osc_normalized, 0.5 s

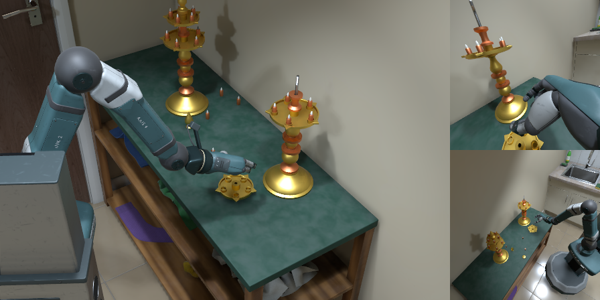R 270 -499 142, 70 -36 -61, -46 -89 0, 33, tips 15 14 124, 15 80 126, 6 44 74. Base. Camera -988 -404 1253, 76 -3 -65, -4 -100 0

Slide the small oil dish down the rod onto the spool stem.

[0.112, 0.115, -0.467, 0.027, 0.040, 0.089, 0.32, 0.000, 0.000, 0.000, 0.000, 0.000, 0.000, 0.000, 0.000, 0.000, 0.000, 0.000, 0.000]
